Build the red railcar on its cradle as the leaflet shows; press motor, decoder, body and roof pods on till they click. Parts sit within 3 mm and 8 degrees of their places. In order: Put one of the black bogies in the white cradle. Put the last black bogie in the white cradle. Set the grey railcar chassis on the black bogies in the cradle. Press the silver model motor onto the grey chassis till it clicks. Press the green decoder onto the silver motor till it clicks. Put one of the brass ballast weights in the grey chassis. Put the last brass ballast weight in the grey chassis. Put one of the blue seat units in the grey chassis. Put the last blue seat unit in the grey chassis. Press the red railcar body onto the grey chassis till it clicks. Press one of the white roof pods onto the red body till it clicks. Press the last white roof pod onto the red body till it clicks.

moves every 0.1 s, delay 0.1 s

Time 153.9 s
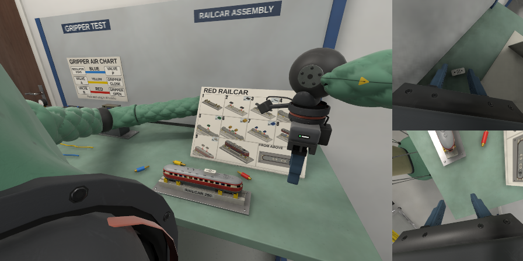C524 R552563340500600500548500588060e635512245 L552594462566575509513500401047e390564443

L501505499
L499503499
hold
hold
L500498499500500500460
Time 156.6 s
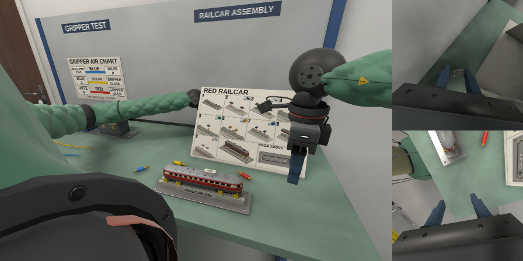C524 R552563340500600500548500588060e635512245 L530589465566575504506500400033e369559441

L450504477500501500500e455491480
L449504475500503500500
L449501476500505500500
L449499478499507500500
L450497479499509500500
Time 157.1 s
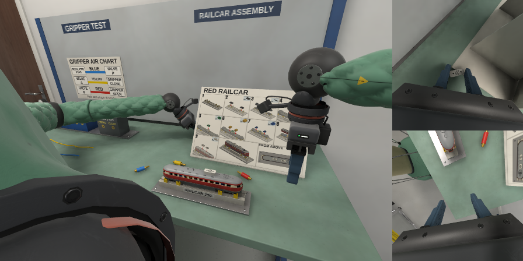C524 R552563340500600500548500588060e635512245 L503591457567574503503501400033e342553432

L449497478500511500500
L450497479500512500500
L453502481500511500500
L462508484500509500500
L476513490500506501500
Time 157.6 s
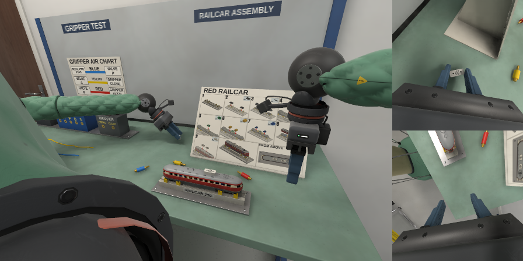C524 R551563340500600500548500588060e635512245 L475591450566574490485501401033e318542419

L489514495
L499509498
hold
L500499499500500500500
hold
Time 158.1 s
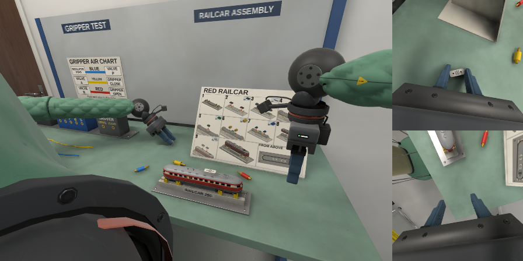C524 R552563340500600500548500588060e635512245 L469596449565575487480501402033e314540415

hold
hold
hold
L502498499
hold
hold
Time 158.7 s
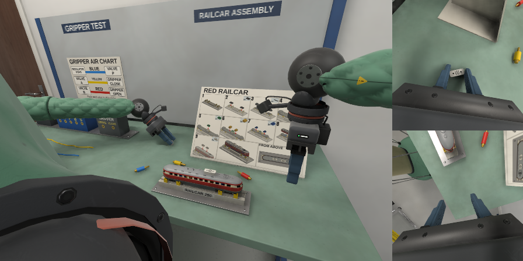C524 R552563340500600500548500588060e635512245 L469596449565575487480501402033e314541415

hold
L500499498500500500514
L500499498500500500513
hold
L501498499
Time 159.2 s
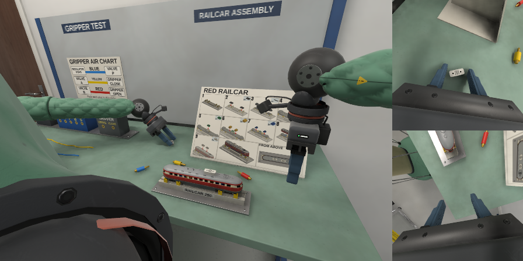C524 R551563340500600500548500588060e635512245 L469596448565575487480500402047e314541415

L501494499500501501500
L500486498500502502500
L500483498501506504500
L500487497502510507500e514502514
L500492497502514509495
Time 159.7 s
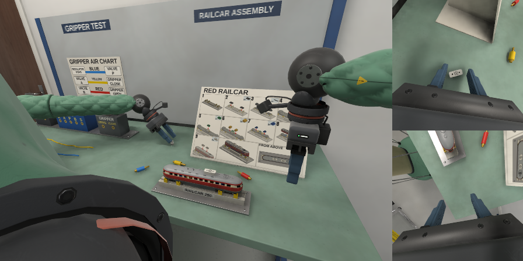C524 R551563340500600500548500588060e635512245 L469592448561577484474501404046e315540416

L499494497502515511500
L499496497503516511491
L499496497504515511500
L499497497504515510495
L499497497505515510500
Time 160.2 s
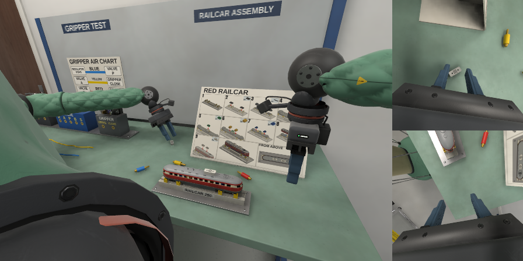C524 R552563340500600500548500588060e635512245 L468590447541588476449501414032e323542423

L499497498505516510496
L499497499506515510500
L499497499506515509500
L499497499507515509500
L499497499508515508500
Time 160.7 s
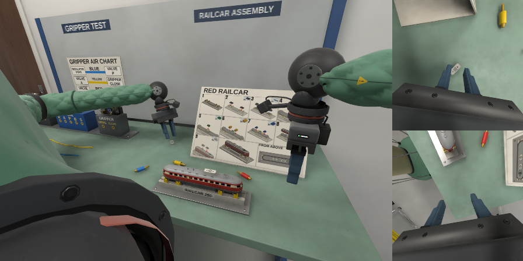C524 R552563340500600500548500588060e635512245 L467590447520595478427500432028e332544429

L500496499508515508500
L500496500508516508500
L500496500509515507500e515498511
L500496500509515506500
L500496500510515506500
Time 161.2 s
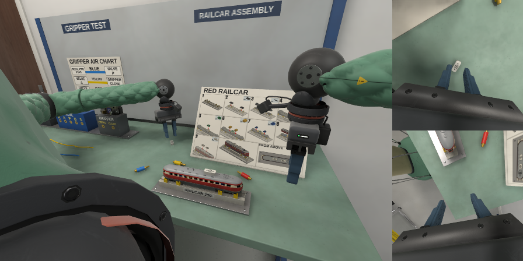C524 R552563340500600500548500588060e635512245 L467589448505600491411501454028e339544433

L500496501510515506500
L500496501509515505500
L501496501508513504500
L501497500507509503500
L501497499505506502500
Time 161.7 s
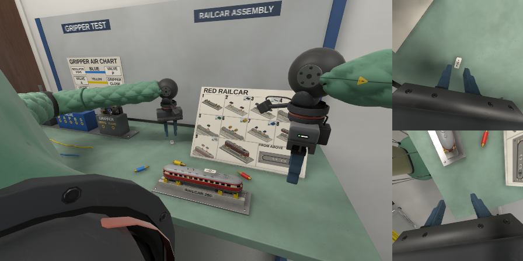C524 R552563340500600500548500588060e635512245 L467587449498600508402500478028e343543434

L500498499
hold
hold
hold
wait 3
L499506499
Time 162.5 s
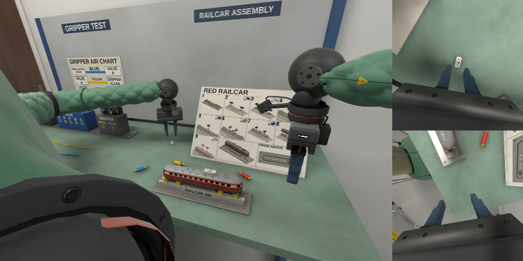C524 R552563340500600500548500588060e635512245 L467587449498599511402500482028e343543435

L499515499500499500500
L500519499500498500500
L500518499
L500515499
L500510499
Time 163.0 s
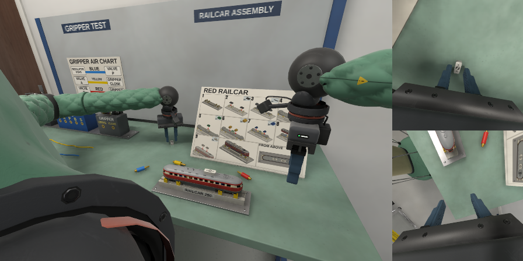C524 R552563340500600500548500588060e635512245 L467596449498599510402500480028e343545434

L500504499
hold
hold
L501498498500499500479
hold
hold
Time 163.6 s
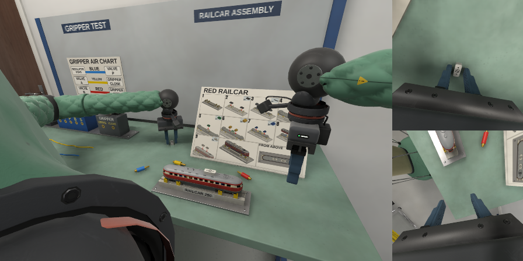C524 R552563340500600500548500588060e635512245 L467598449498599510402500479028e342546434

hold
hold
hold
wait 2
L500489499
L500480499
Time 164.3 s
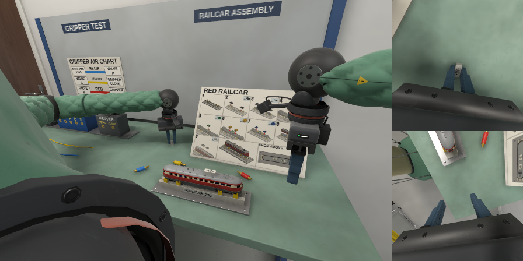C524 R552563340500600500548500588060e635512245 L467598449497599510402500479014e343546434

L500473499
L500473499
L500482499
hold
hold
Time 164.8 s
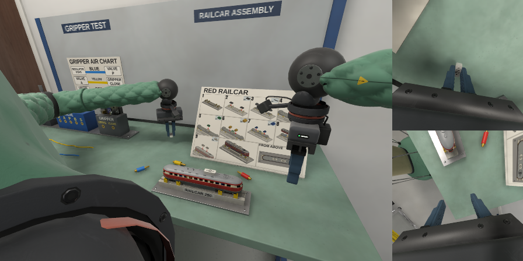C524 R552563340500600500548500588060e635512245 L467587449498599510402500479014e343543434

hold
L501487497500497500500e504495504
L502475494500493500500
L506466485500489500500
L510465475500486500500
L515468465500485500500
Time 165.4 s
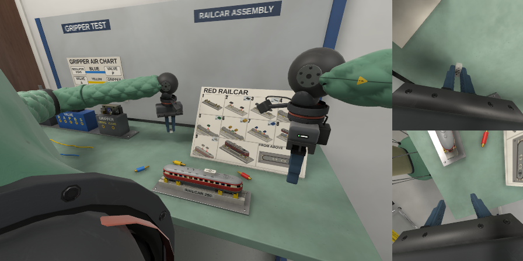C524 R551563340500600500548500588060e635512245 L468579446497599510405500470014e344540436

L519475457500484500500
L521482453500484500500e527492516
L522488451500484500500e530486517
L522492450499484500500e530483517
L522496449499484500500e533485517
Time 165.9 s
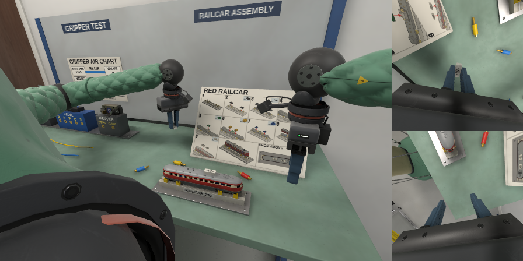C524 R552563340500600500548500588060e635512245 L475568424494599510417501444014e356536441

L522497449499484500500e535489517
L522499450499484500500e539483516
L522500448499484500500e543485516
L522499450500484500500
L522503449500484500500
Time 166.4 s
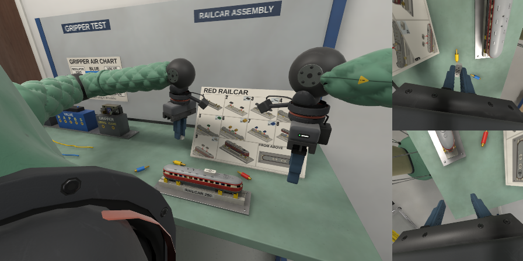C524 R552563340500600500548500588060e635511245 L483567397492599507436500423014e375527447

Re500502502 L522502452499484499500e548492512
L520506454499484499500e546485510
L517509458500486499500e544491507
L511513470500490500500e531504505
L506515484499494500500e514511503
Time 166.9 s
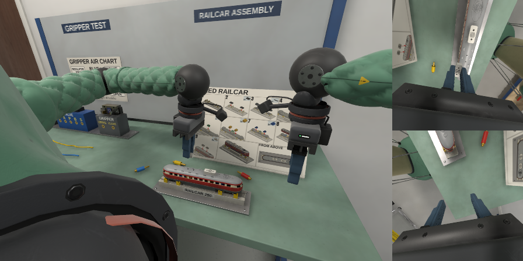C524 R552563339500600500548500588060e635511245 L491570372490599505460501408014e401522450

L501510494499497499500
hold
hold
hold
L500501499500499500500
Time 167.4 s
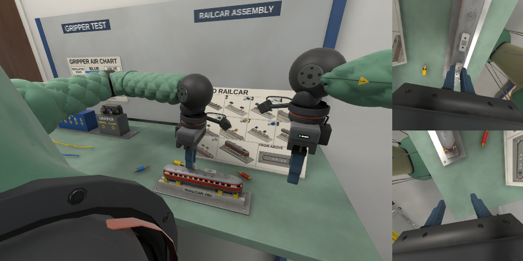C524 R552563340500600500548500588060e635512245 L492575368490599504466500406014e405525450

L500504500
L499505501500499500500
L498504500
L498503499
L499503499
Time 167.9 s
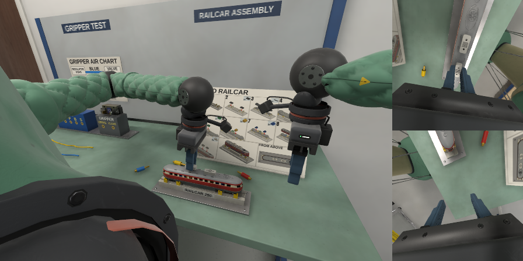C524 R552563339500600500548500588060e635512245 L492577368490599504467500406014e405526450

L499503500
L499504500
L499503499
L500503499
hold
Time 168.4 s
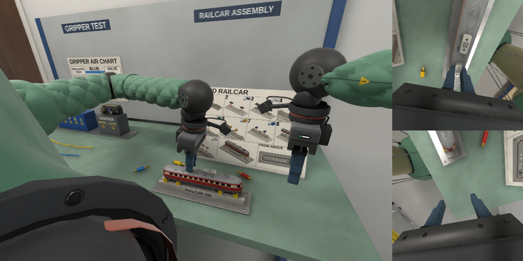C524 R552563339500600500548500588060e635512245 L492578368490599504467500406014e405527450

hold
L499502499
L499501499
L499500499
hold
hold
L499499499
L500498499
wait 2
L499498499500500500515
L499498499500500500512
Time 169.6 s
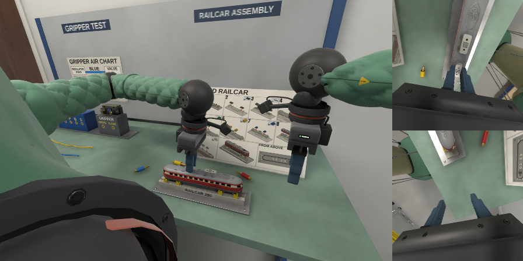C524 R552563339500600500548500588060e635512245 L492578368490599504467500406014e405527450

hold
hold
L499497500
L499488500
L500475500500500500527
